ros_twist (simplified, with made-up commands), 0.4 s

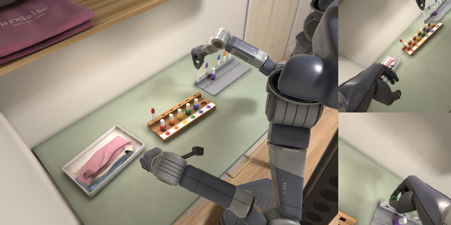R 573 -259 142, 9 -3 -100, 93 -35 10, 0, tips 15 38 124, 17 52 125, 6 45 63, -10 42 56, -22 41 51. L 394 348 158, 8 -4 -100, -86 50 -9, 21, tips 15 -28 124, 23 -65 125, 6 -65 125, -10 -40 66, -21 -39 59. Base. Camera 64 702 895, 43 -57 -70, -84 -53 -8

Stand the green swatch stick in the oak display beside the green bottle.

right_twist: {linear: {x: -0.005, y: 0.176, z: 0.003}, angular: {x: -0.01, y: 0.01, z: -0.07}}
right_gripper: {position: 0.000}
right_thumb: {thumb_x: 0.000, thumb_y: 0.000, thumb_z: 0.000}
right_index: {index_x: 0.000, index_y: 0.000, index_z: 0.000}
right_middle: {middle_x: 0.000, middle_y: 0.000, middle_z: 0.000}
right_ring: {ring_x: 0.000, ring_y: 0.000, ring_z: 0.000}
right_little: {little_x: 0.000, little_y: 0.000, little_z: 0.000}
left_twist: {linear: {x: 0.000, y: 0.001, z: 0.000}, angular: {x: 0.00, y: 0.00, z: 0.00}}
left_gripper: {position: 0.022}
left_thumb: {thumb_x: 0.000, thumb_y: 0.000, thumb_z: 0.000}
left_index: {index_x: 0.000, index_y: 0.000, index_z: 0.000}
left_middle: {middle_x: 0.000, middle_y: 0.000, middle_z: 0.000}
left_ring: {ring_x: 0.000, ring_y: 0.000, ring_z: 0.000}
left_little: {little_x: 0.000, little_y: 0.000, little_z: 0.000}
cmd_vel: {linear: {x: 0.000, y: 0.000}, angular: {z: 0.000}}
